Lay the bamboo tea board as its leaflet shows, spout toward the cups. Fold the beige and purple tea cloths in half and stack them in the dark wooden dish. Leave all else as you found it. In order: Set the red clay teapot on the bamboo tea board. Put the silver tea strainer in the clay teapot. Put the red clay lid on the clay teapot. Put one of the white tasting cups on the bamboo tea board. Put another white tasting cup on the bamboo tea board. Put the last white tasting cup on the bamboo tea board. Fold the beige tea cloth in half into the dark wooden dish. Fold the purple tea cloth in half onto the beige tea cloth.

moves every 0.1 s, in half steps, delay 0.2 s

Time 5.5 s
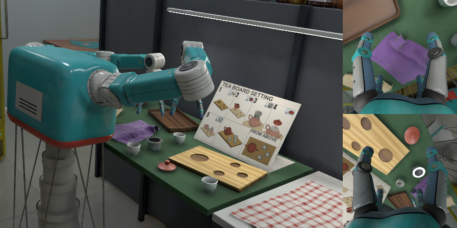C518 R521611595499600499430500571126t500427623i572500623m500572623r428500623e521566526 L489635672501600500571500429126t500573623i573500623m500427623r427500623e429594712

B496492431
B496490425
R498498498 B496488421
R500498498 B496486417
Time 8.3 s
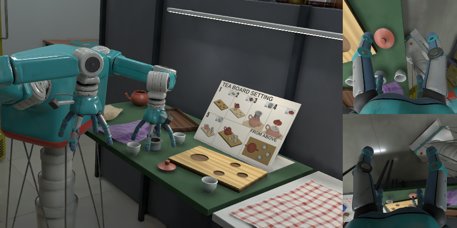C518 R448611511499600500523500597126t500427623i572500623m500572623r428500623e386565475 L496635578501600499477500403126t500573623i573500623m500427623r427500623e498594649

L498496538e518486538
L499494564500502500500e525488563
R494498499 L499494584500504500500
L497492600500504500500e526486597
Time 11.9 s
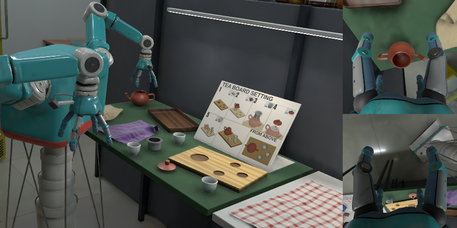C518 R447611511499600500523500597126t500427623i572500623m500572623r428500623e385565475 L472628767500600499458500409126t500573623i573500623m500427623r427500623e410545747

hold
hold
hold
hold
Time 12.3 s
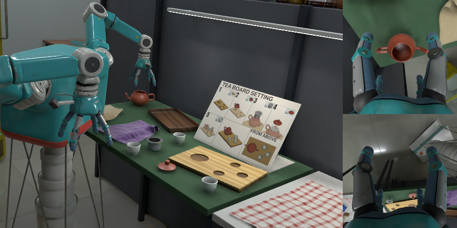C518 R448611511499600500523500597126t500427623i572500623m500572623r428500623e386565475 L471628772500600500457500410126t500573623i573500623m500427623r427500623e410545747

hold
L500496500
hold
hold
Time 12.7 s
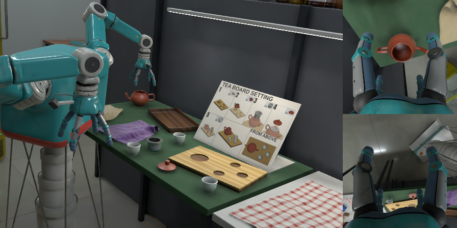C518 R448611511499600500523500597126t500427623i572500623m500572623r428500623e386565475 L471628772500600500457500410126t500573623i573500623m500427623r427500623e410545747

hold
L496512502500498500500t500495500i495500500m500505500r505500500
L492528503500496502500
L491548505500494502500t500495500i495500500m500505500r505500500
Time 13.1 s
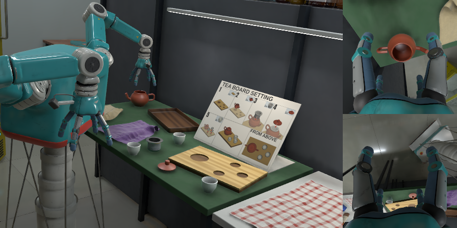C518 R448611511499600500523500597126t500427623i572500623m500572623r428500623e386565475 L471628772500600500457500410126t500572623i573500623m500427623r427500623e410545747

L489564507t500496500i496500500m500504500r504500500
L491574505500498500500t500497500i496500500m500504500r504500500
L498570502t500498500i496500500m500504500r504500500
L500556500t500497500i496500500m500504500r504500500
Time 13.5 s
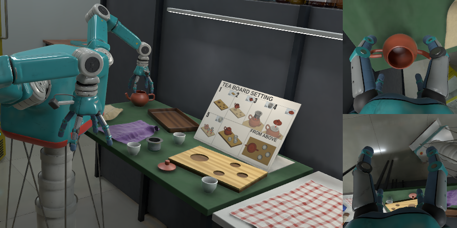C518 R448611511499600500523500597126t500427623i572500623m500572623r428500623e386565475 L469640773499600500460500408118t500565623i565500623m500435623r435500623e413547749

L498538500i496500500m500504500r504500500
L498518500t500497500i496500500m500504500r504500500
Lt500497500i496500500m500504500r504500500
Lt500497500i496500500m500504500r504500500
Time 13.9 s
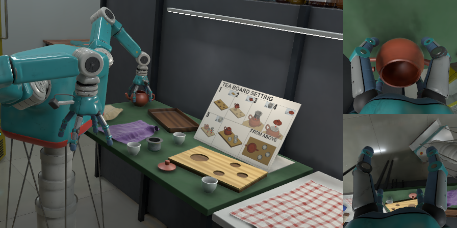C518 R448611511499600500523500597126t500427623i572500623m500572623r428500623e386565475 L469652773499600500460500408109t500562623i560500623m500440623r440500623e419550752

Lt500497500i496500500m500504500r504500500
Lt500497500i496500500m500504500r504500500
Lt500497500i496500500m500504500r504500500
Lt500496500i501500500m500499500r499500500
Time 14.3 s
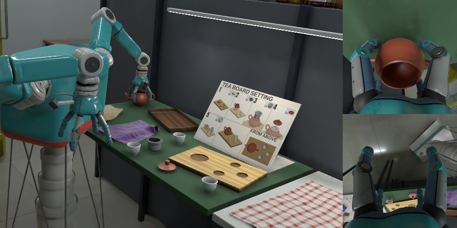C518 R448611511499600500523500597126t500427623i572500623m500572623r428500623e386565475 L469652773499600500460500408101t500558623i556500623m500444623r444500623e420550752

Lt500496500i501500500m500499500r499500500
Lt500499500i498500500m500503500r503500500
L500498500t500497500i491500500m500510500r509500500
Lt500493500i485500500m500516500r515500500
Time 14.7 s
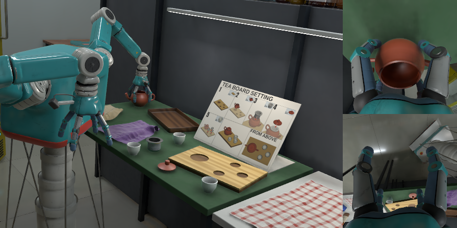C518 R448611511499600500523500597126t500427623i572500623m500572623r428500623e386565475 L469652773499600500460500408099t500555623i556500623m500443623r443500623e420550752

Lt500491500i484500500m500517500r516500500
Li485500500
hold
hold
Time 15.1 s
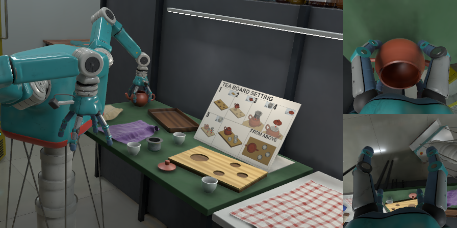C518 R448611511499600500523500597126t500427623i572500623m500572623r428500623e386565475 L469652773499600500460500408096t500554623i554500623m500445623r445500623e420550752

L500480500
L500462496500498500500
L509454473500490500500
L518454448500482500500
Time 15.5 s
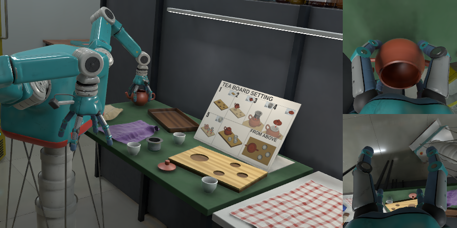C518 R448611511499600500523500597126t500427623i572500623m500572623r428500623e386565475 L469649773500600500460500408096t500554623i554500623m500446623r445500623e419550752

L528466423500474500500
L534482405500468500500
L537490397500466500500e522496500
L537490397498466500500e525504507
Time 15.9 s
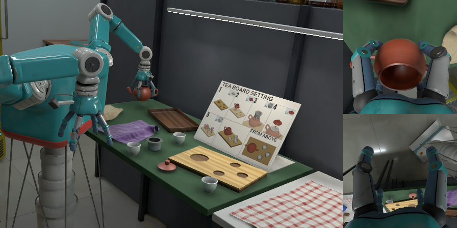C518 R448611511499600500523500597126t500427623i572500623m500572623r428500623e386565475 L474642760500600500475500403093t500554623i553500623m500448623r447500623e417546749

L537490397498464500500e533508510
L537490397500464500500
L537490397500466500500
L537490397500466500500
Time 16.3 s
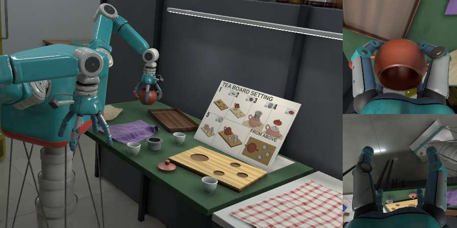C518 R448611511499600500523500597126t500427623i572500623m500572623r428500623e386565475 L482641738500600500500500400093t500554623i553500623m500448623r447500623e423546750

L537490397500464500500
L537490399498464500500
L537488397498464500500
L537488397500464500500
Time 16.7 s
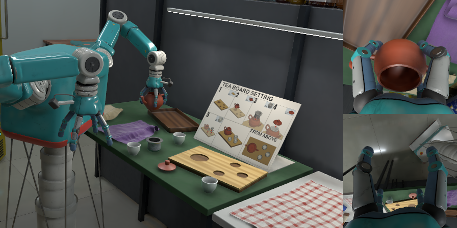C518 R448611511499600500523500597126t500427623i572500623m500572623r428500623e386565475 L490639715500600500525500403093t500554623i553500623m500448623r447500623e436553754

L537490397500464500500
L537490397500466500500e618590472
L537490397500466500500
L537490395500466500500
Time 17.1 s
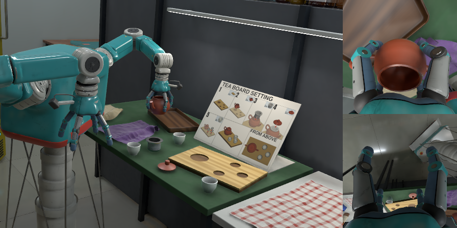C518 R448611511499600500523500597126t500427623i572500623m500572623r428500623e386565475 L498638693500600500549499413093t500554623i553500623m500448623r447500623e457571755

L535490397500466500500
L535490397500464500500
L535490397500464500500
L535490397500466500500
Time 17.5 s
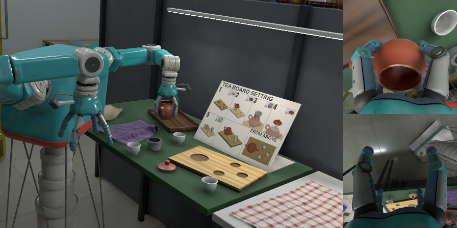C518 R448611511499600500523500597126t500427623i572500623m500572623r428500623e386565475 L506636671500600500570499428093t500554623i553500623m500448623r447500623e481586742

L537490397500466500500
L535488397500466500500
L535488399500466498500
L535490399500466498500t500491501i487501500m499512500r513501500
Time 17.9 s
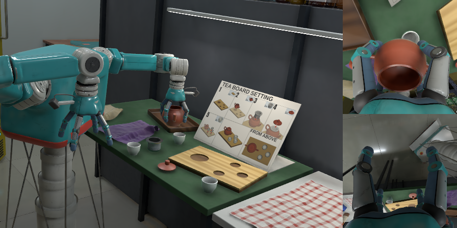C518 R448611511499600500523500597126t500427623i572500623m500572623r428500623e386565475 L514635648500600500586500449093t500554623i553500623m500448623r447500623e498592721

L537490399500466498500
L537488397500466500500
L535488397498466500500
L535490399498468498500
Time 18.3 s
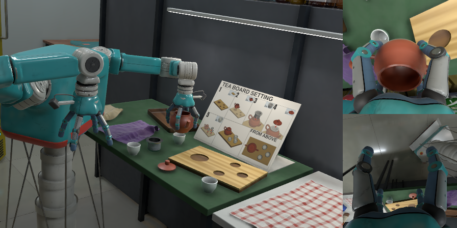C518 R448611511499600500523500597126t500427623i572500623m500572623r428500623e386565475 L522633626500600500596500473093t500554624i552500623m500448623r447500623e505592698

L534490405500470498500i487501500r513501500
L529490417500472498500i487501500r513501500
L523490436500476498500i487501500r513501500
L515492457498484498500i487501500r513501500
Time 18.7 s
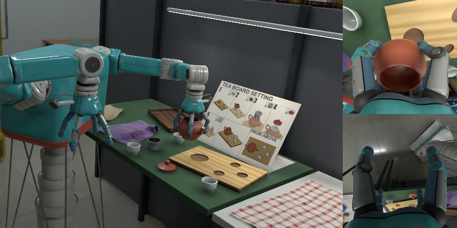C518 R448611511499600500523500597126t500427623i572500623m500572623r428500623e386565475 L530632605500600500600500496093t500554624i552500623m500448623r447500623e506589674

L507494477i487502500r513501500
L503496494500498500500i487502500m499512500r513502500
L500496502t500492500i487502500m499512500r513502500
Li487502500m499512500r513502500
